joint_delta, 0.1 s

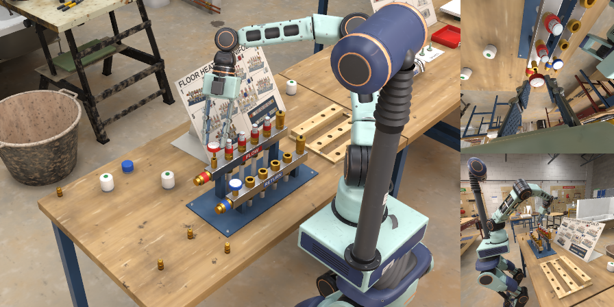R joints 49 51 82 97 -21 75 95, 445 143 232, -26 44 -86, -86 -50 1, 38. Torso joints 322. Base. Camera -569 1048 1253, 57 -54 -62, -69 -72 0

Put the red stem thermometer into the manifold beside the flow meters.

R506502502509499489496491
